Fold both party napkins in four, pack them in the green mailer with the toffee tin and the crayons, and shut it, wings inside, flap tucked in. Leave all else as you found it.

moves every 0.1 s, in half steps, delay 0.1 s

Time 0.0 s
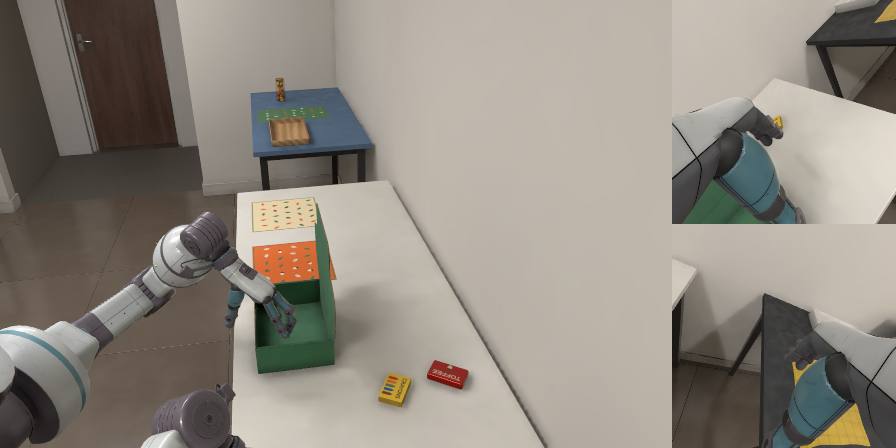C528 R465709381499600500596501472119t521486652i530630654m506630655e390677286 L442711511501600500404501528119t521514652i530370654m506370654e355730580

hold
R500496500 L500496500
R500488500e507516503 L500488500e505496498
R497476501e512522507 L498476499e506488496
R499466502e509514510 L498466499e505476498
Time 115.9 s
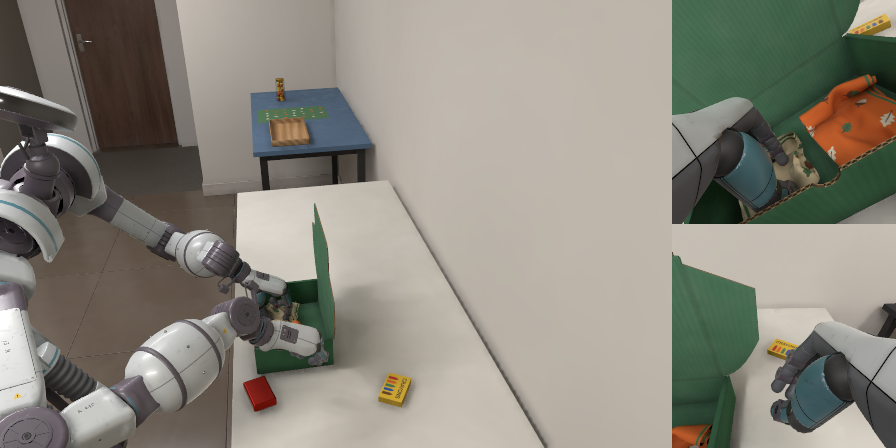C528 R469733509512588545597500475007t522541653i534569655m509569655e366682399 L446758582514599502402514488012t521465653i523419655m509446593e346739668

Rt500505500
R492500499496494500500t500499500i500506500m500506500 L500502500
R473502498486482499500t500495500i500511500m500511500 L502504501500498500500
R454502497477470497500t500491500i500514500m500514500 L502506501t500504500i500497500
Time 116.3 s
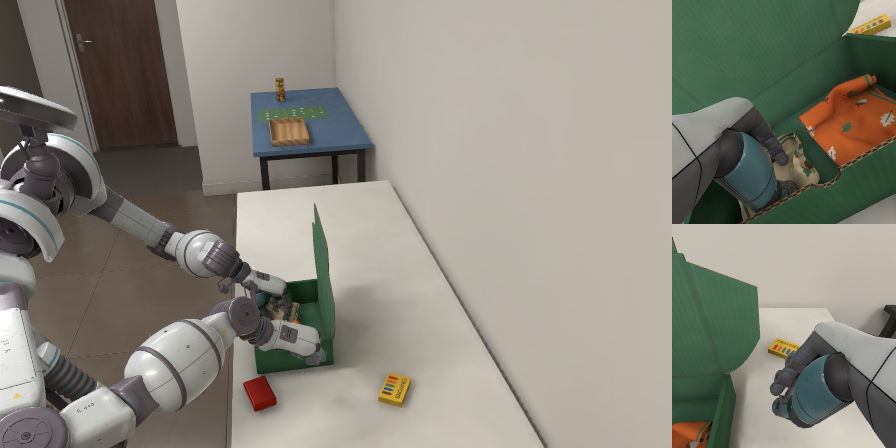C528 R468733509510589544597500478002t521545653i534567655m509568655e366682398 L446758582514599502402514488012t521465653i523419655m509446593e346739668

R445504497473466498500t500489500i500513500m500513500 L504506500499498502500t500504500
R442508499472466500500t500488500i500512500m500512500 L506506500499500504500t500505500i499497500
R443514497472466500500t500488500i500512500m500511500 L508506501t500507500i499497500
R442520494472464500500t500488500i500512500m500511500 L508504501501500503500t500507501i499497500
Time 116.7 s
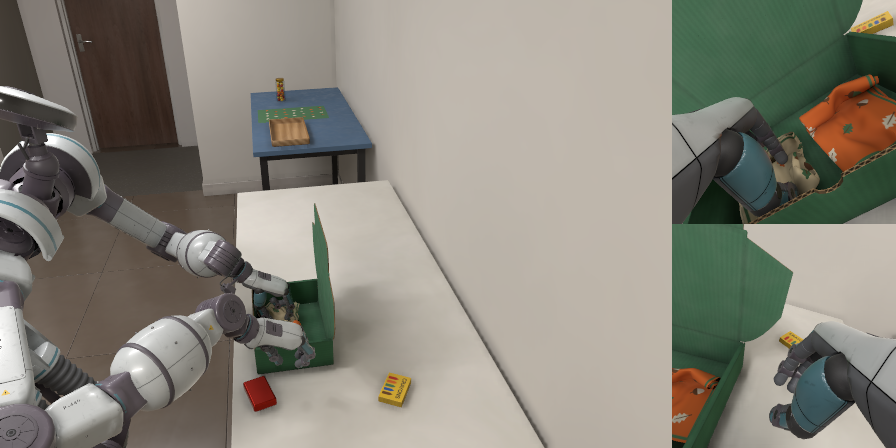C528 R456735507504596527600496502032t521532653i534584655m509585655e363678396 L447758582512599501401512487016t521468653i523417655m509446593e347739667

R438524493472464500500t500488500i500512500m500511500 L508504501501500503500t500508501i499495500
R436528492474466500500t500488500i500511500m500511500 L506504500t500507501i500497500
R435532491475466499500t500488500i500511500m500511500 L506506500499500502500t500509500i499495500
R445528493477470499500t500489500i500511500m500511500e488484491 L506506500t500507500i500498500
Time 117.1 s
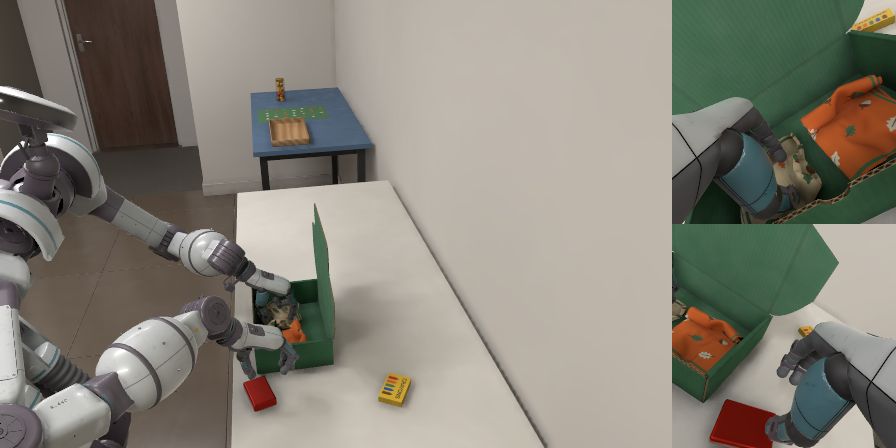C528 R442740505500600508596497528060t521518653i534598655m509598655e359675393 L448758582510600501401510487023t521473653i522412655m509446593e349739667

R469516496487482501500t500492500m500508500 L506504500t500510500i499495500
Rt500495500m500505500 L506504500500500500500t500507501i499498500
L509504499t500510501i499495500
L507504499499500502500t500507501i500498500
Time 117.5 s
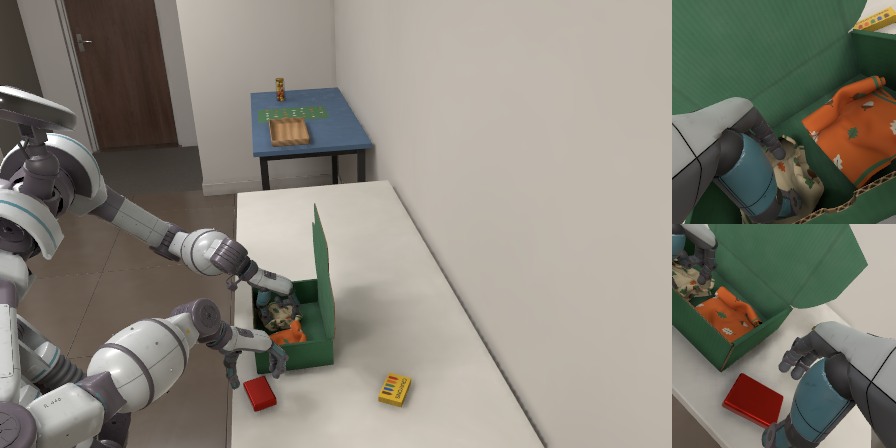C528 R437743504500600500592500539078t521509653i534607655m509607655e358673392 L449758582509600501401509487030t521478653i522408655m509446593e349738666

R500500500 L506506500t501509500i500495500
L506506500t501506500i500498500
L506504500500500500500t501509500i500495500
L504504500t501505500i500497500
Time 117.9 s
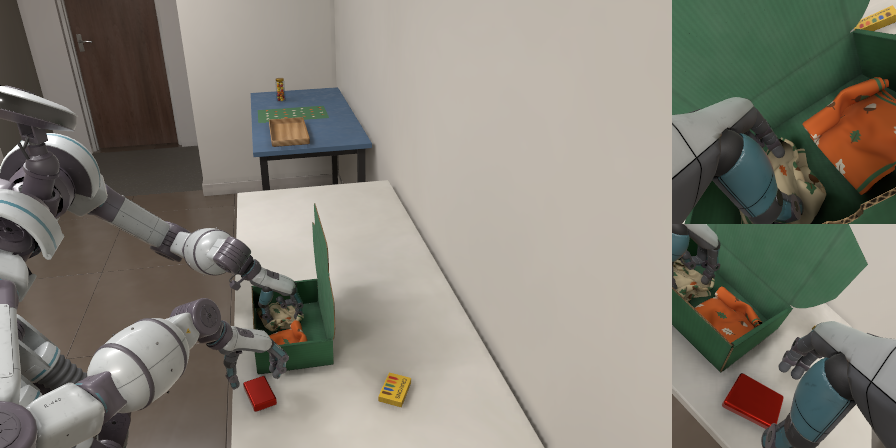C528 R437743504500600500592500539079t521508654i534607655m509608655e358673392 L451758582507600501401507487038t521484653i522404655m509446593e351738666

L506504500t501508500i500494500
L506504500500500500500t501505500i500497500
L506504500t501507500i500494500
L506504500t501505500
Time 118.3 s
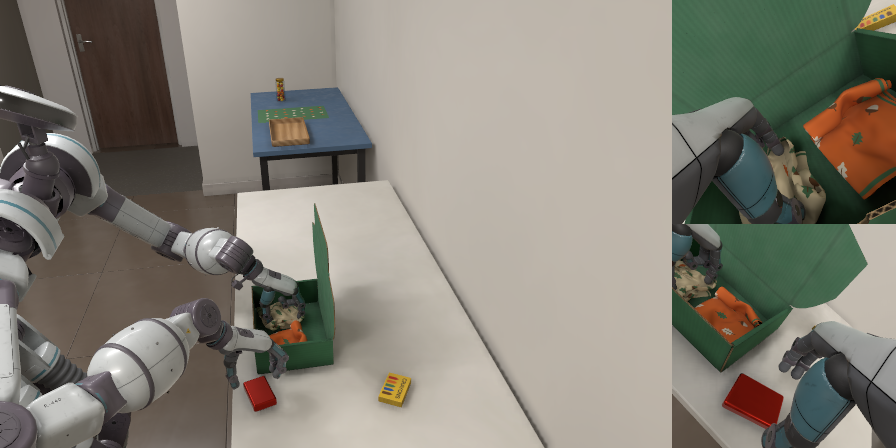C528 R437743504500600500592500539079t521508654i534607655m509608655e358673392 L452758583506600501401506487046t521489653i522400655m509446593e352738665

L506504500500500500500t501508499i500492499
L506504500t501505499
L506504500t501507500i500494500
L506502500i500498500
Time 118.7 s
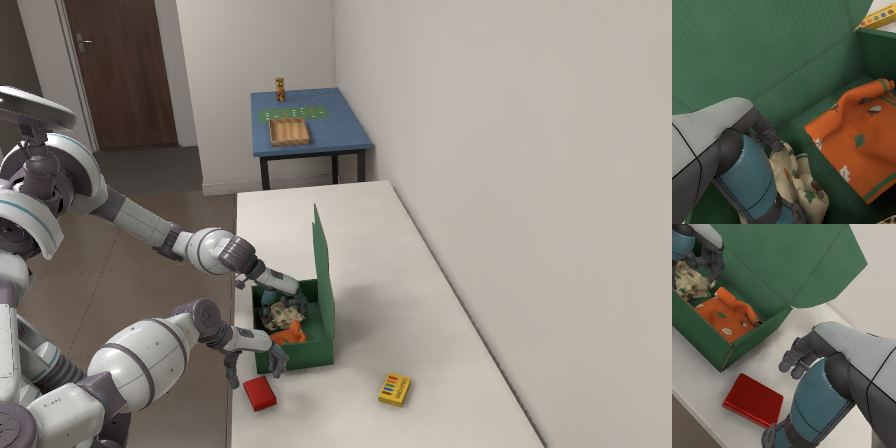C528 R437743504500600500592500539079t521508654i534607655m509608655e358673392 L453759583505600501401505487054t522494653i522393654m509446593e352738665

L506502500t500508500i500496500
L506502500500500500500t500504500i500498500
L506502500t500507499i500494500
L508502501t500503500i500496501
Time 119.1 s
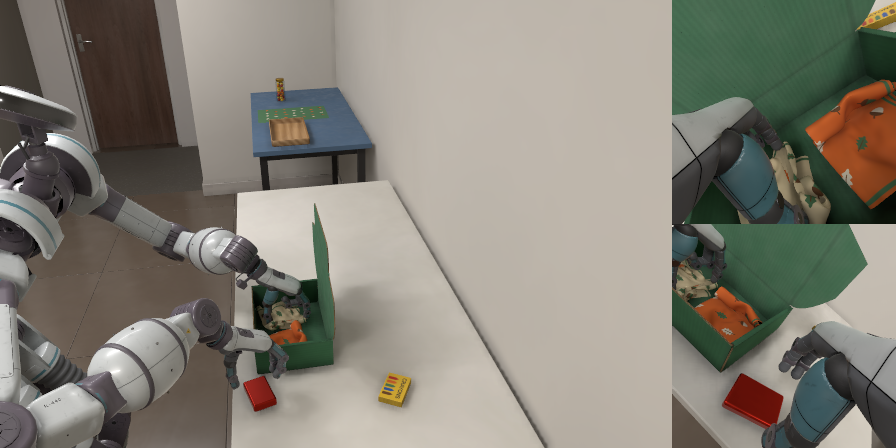C528 R437743504500600500592500539079t521508654i534607655m509608655e358673392 L454759583505600501401505487061t522500653i522390654m509446593e353737665

L506502500t500506500i500492500
L506500500t500506500i500491500
Li500490499
L500488500500500500500i500491498
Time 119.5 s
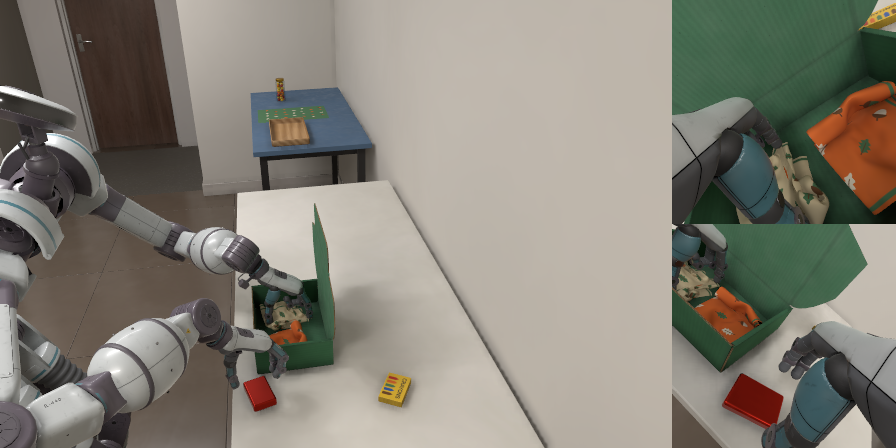C528 R437743504500600500592500539079t521508654i534607655m509608655e358673392 L455759583505600501401505487068t521504653i522385655m509446593e354737664

L494458498499500502500t500498501i500499500
L490426498500500504500t500491501i500508501m500500498e533478504
L484410502500500504500t500486502i500514502m500501496
L483400506500500504500t500499500i500502500m499500500
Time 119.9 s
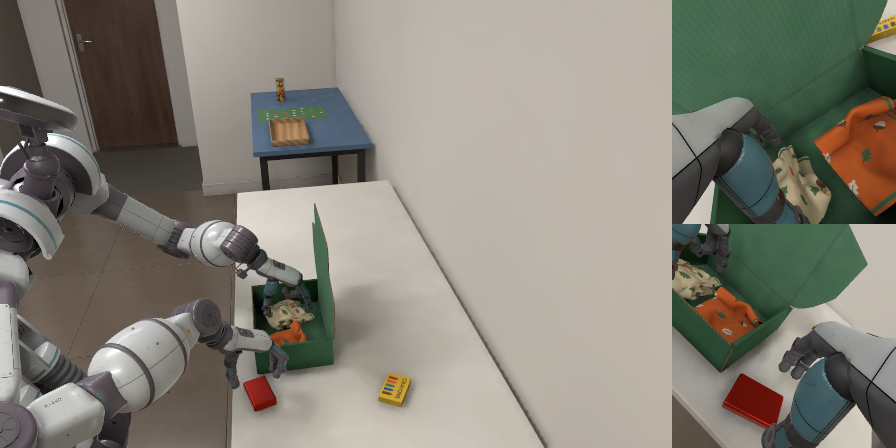C528 R437743504500600500592500539079t521508654i534607655m509608655e358673392 L454748583503600501401503487067t522502654i522383655m509446592e357735664

L477396508500500506500t500503499
L477408508m500499503e538470502
L487448506
hold
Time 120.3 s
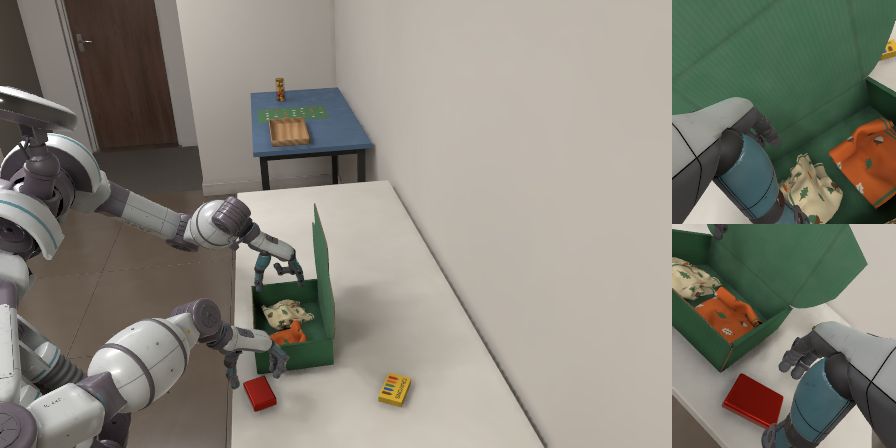C528 R437743504500600500592500539079t521508654i534607655m509608655e358673392 L450730584501600500401501487067t522502653i521383655m508446592e364730665

hold
hold
L500500500t502499501i500497499
Lt532480502i502488497m499500514
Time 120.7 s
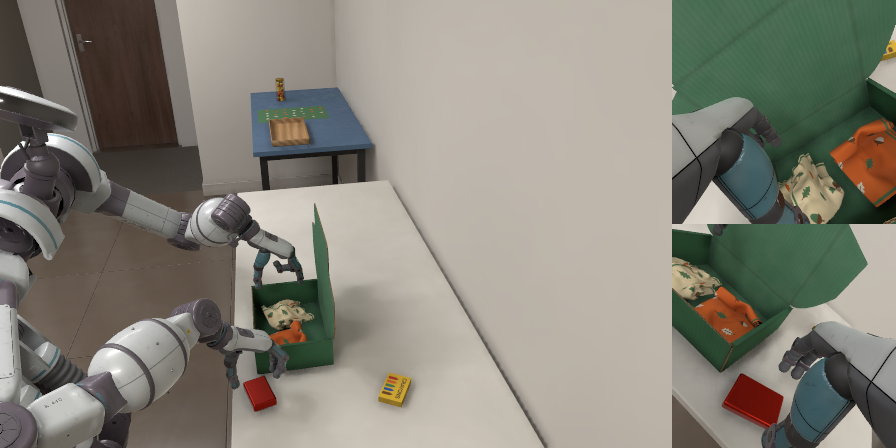C528 R437743504500600500592500539079t521508654i534607655m509608655e358673392 L450728584500600500401500487068t522502653i521382655m509445593e365729665

Lt564447489i507463485m497474549
Lt569415466i510453475m496413558
Lt535400445i511456471m498374522
Lt490415447i510475479m500395489
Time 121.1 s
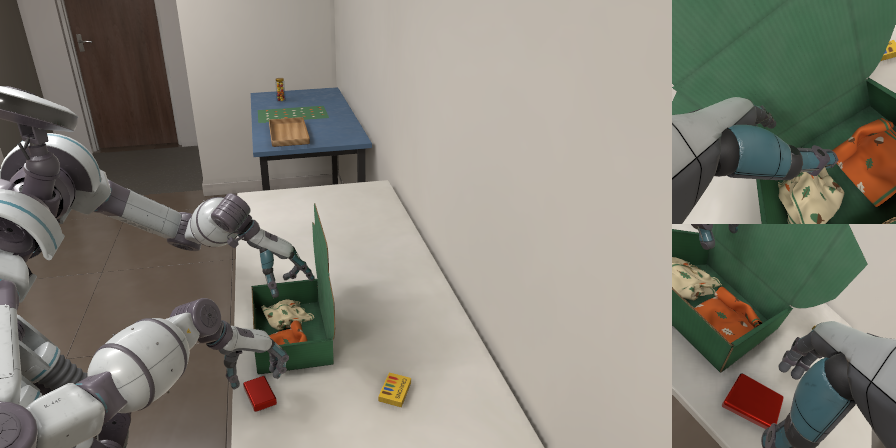C528 R437743504500600500592500539079t521508654i534607655m509608655e358673392 L449728584500600500401500487052t583458645i527349642m506421643e366729665

Li505489489
Lt486483489i502503503m501487490
Lt494502503i495519516m500511507
Lt494521513i489555531m499569522
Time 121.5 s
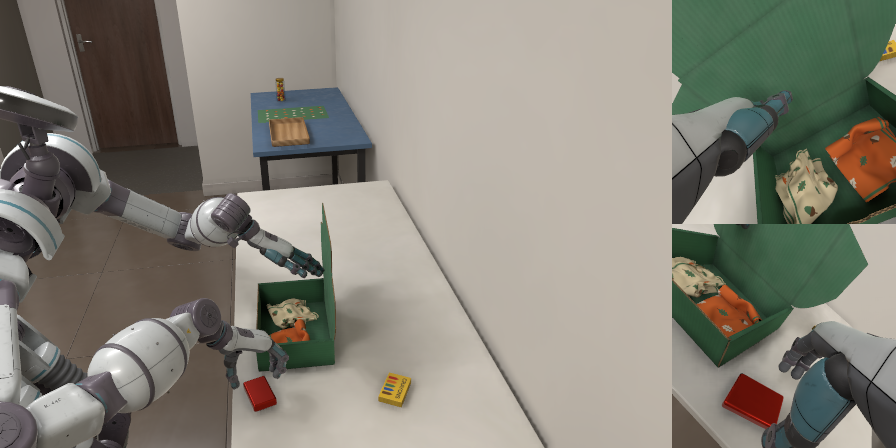C528 R437743504500600500592500539079t521508654i534607655m509608655e358673392 L449728584500600500401500487031t578375593i536329628m506318633e366729665

Lt482538516i490591526m501616492
Lt469551507i495583512m503608454
Lt461550494i500559498m503561444
Lt473534492
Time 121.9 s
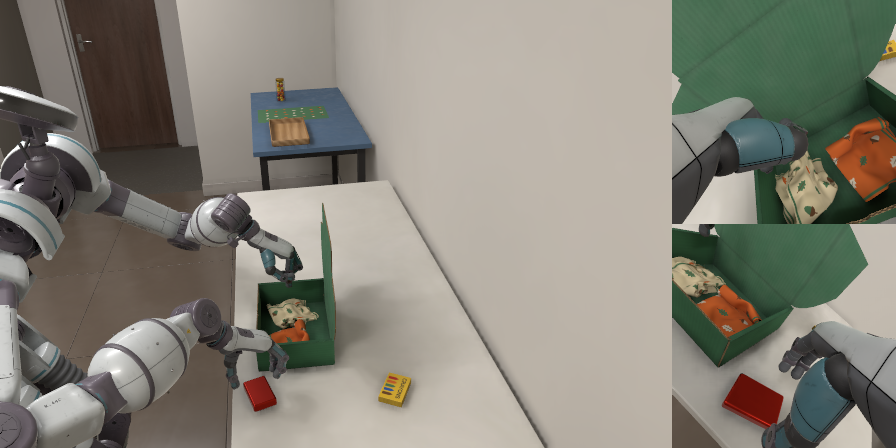C528 R437743504500600500592500539079t521508654i534607655m509608655e358673392 L449728584500600500401500487000t559408609i524416659m506429631e366729665

Lt486516495i500505499
Lt488507496i500500499m500500494
L507512494500502496500t495503497i500502499
L523546485501504487500t497501498i501504498
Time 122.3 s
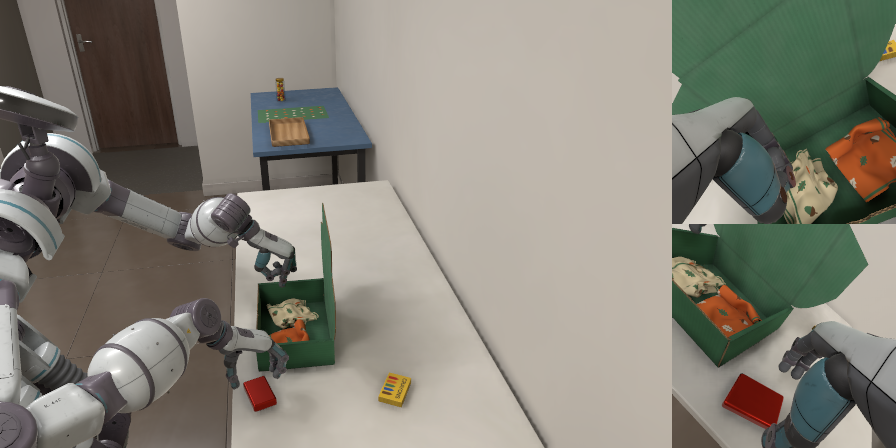C528 R437743504500600500592500539079t521508654i534607655m509608655e358673392 L450728584501600500401501487000t532446605i525437654m508446595e365729665

L537576476502504479500t499499497
L541588473501506475500t499498497
L536584475501506475500t499498497e461526500
L523574485500504483500
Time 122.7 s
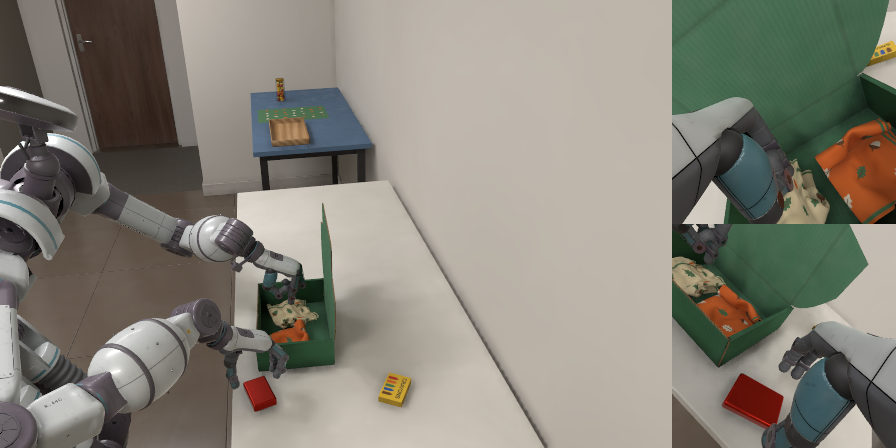C528 R437743504500600500592500539079t521508654i534607655m509608655e358673392 L458743580514599501401514491000t531448603i526441653m508445594e360734664

L511564494499502491500t499497497
L501560496
L504548500500500496500
L513528499500500494500
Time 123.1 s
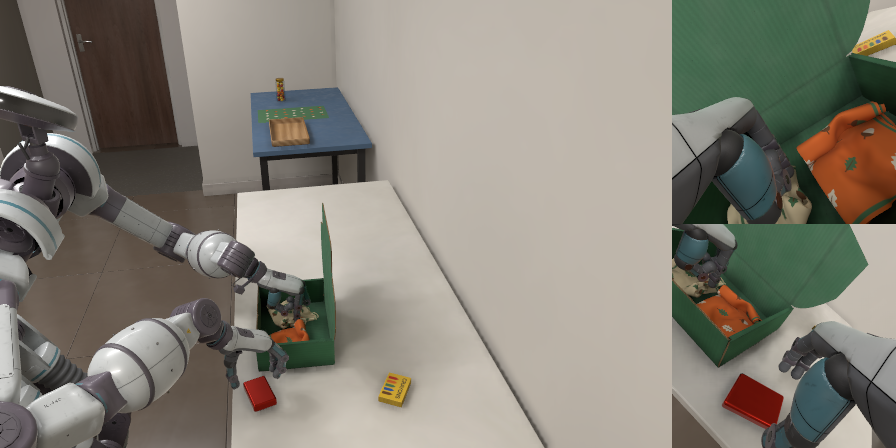C528 R437743504500600500592500539079t521508654i534607655m509608655e358673392 L460757578520598501402520493000t529448601i526442653m508445594e354738664

L523508501501500492500
L526500500500500489500e504496500
L528500500500500489500
L525502501502500490500
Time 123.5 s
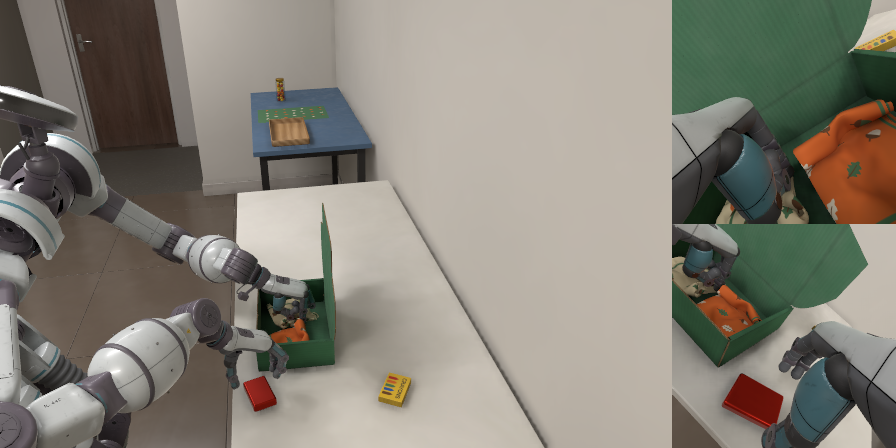C528 R437743504500600500592500539079t521508654i534607655m509608655e358673392 L465759578526597502404526493000t529447601i526442653m508445594e353739663

L521490502501500492500
L509464504499500497500
L498440510500500504500
L484438519505498509500e524474516
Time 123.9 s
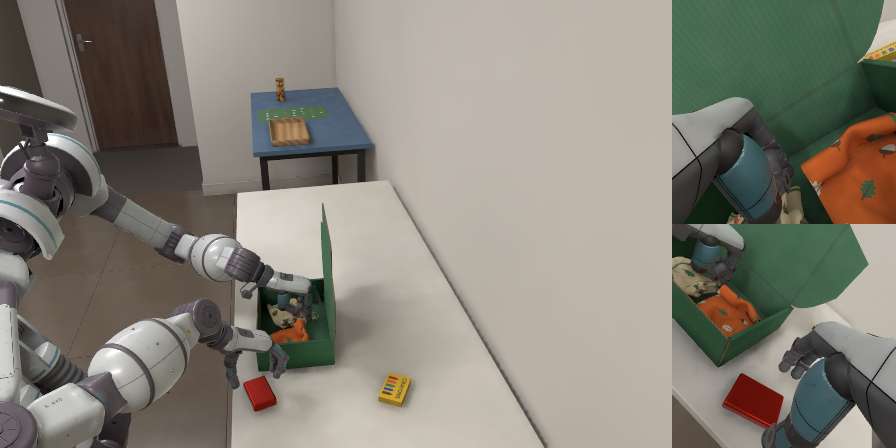C528 R437743504500600500592500539079t521508654i534607655m509608655e358673392 L468754579529596502405529493000t529447601i526442653m508445594e354738663

L475450531509498510500e521472523
L467462541515498512500
L467476539515496512500
L480486522
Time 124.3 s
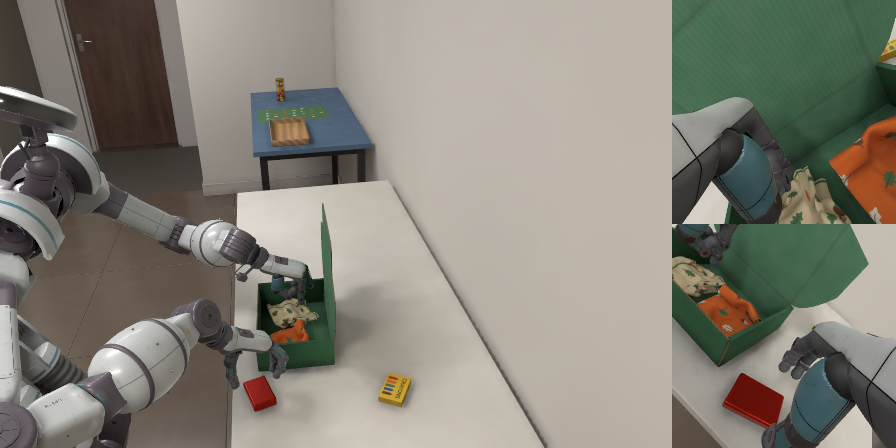C528 R437743504500600500592500539079t521508654i534607655m509608655e358673392 L462744586522597510403523493000t529447601i526442653m508445594e358733667

hold
L500502500501500503500
hold
hold
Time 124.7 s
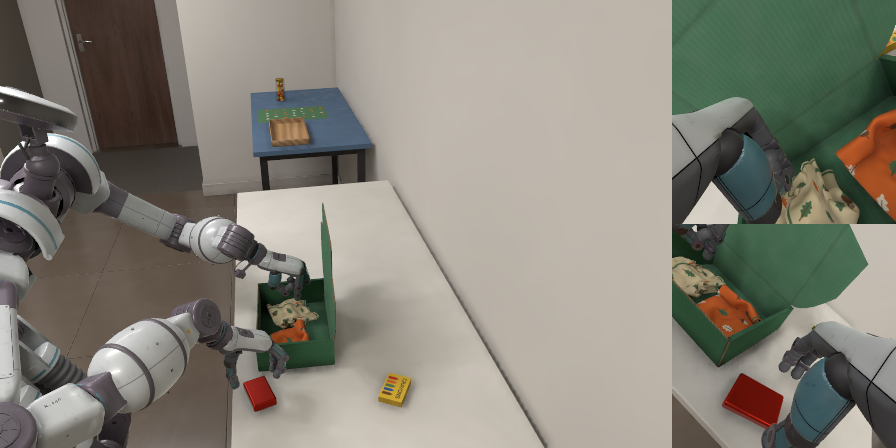C528 R437743504500600500592500539079t521508654i534607655m509608655e358673392 L461744588520597512402521492000t529447601i526442653m508445594e358732668

L496522473492502499500
L491542447483502500500
L490554449483502500500
L497548471490502498500e478518491
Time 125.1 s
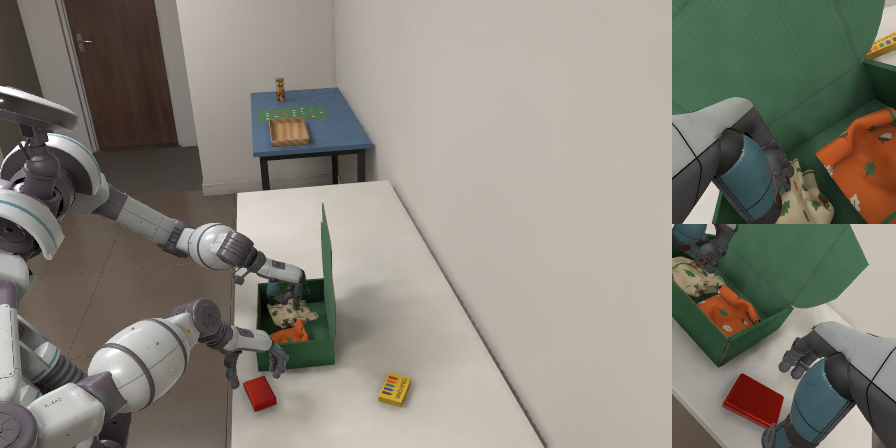C528 R437743504500600500592500539079t521508654i534607655m509608655e358673392 L460749581520598505402520492000t529447601i526442653m508445594e357735665

L498550488e480510501
L498544499
L499530502
hold
